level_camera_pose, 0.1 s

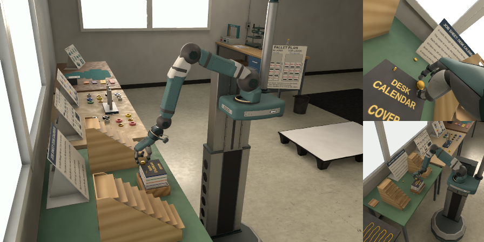R -179 789 1346, 0 100 0, -97 0 -25, 14, tips 8 26 124, 23 67 126, 7 45 70. Base. Camera 1750, 1 38 92, 100 -2 0
R455697586500600500403500475014t500500500i500500500m500500500 B500500500

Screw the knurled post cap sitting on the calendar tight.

R455697586500600500403500476004t492508500i508492499m500500499
